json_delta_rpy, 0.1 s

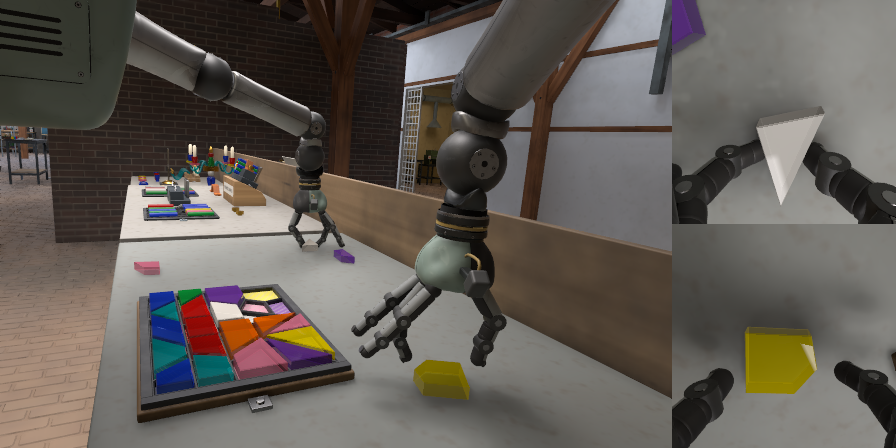R 458 -231 49, -4 2 -100, -87 49 4, 74, tips 0 -47 145, 23 98 133, 0 45 147, -23 103 129. L 645 435 20, 4 -3 -100, -89 45 -5, 24, tips 0 22 145, 23 -85 142, 0 -20 146, -23 -84 142. Base. Camera 69 -568 298, 54 82 -19, 84 -54 5

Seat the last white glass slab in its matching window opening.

{"left": {"position": {"x": 0.0, "y": 0.0, "z": 7.0}, "grip": 0.07, "index": {"index_x": 0.0, "index_y": 2.2, "index_z": 2.1}}}
